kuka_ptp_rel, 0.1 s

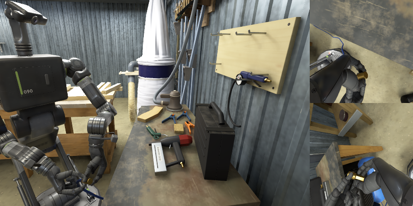R joints -4 -7 -11 103 -164 49 -74, 468 -16 -10, 55 83 -11, 42 -39 -82, 18, tips 15 32 123, 24 63 125, 6 66 125, -9 40 60, -21 39 54. L joints 39 13 -45 85 41 -87 143, 497 -2 0, 18 -79 -59, 3 -59 81, 15, tips 9 -29 124, 25 -56 125, 9 -62 126, -10 -41 57, -21 -38 54. Torso joints 310. Camera 1043 -242 522, -61 72 -33, 76 64 0

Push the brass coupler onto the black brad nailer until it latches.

R: GRIP(24.5)
R: SET_middle({middle_x -0.2, middle_y -1.3, middle_z 0.0})
R: SET_ring({ring_x 0.0, ring_y 0.0, ring_z 1.0})
L: GRIP(0.0)
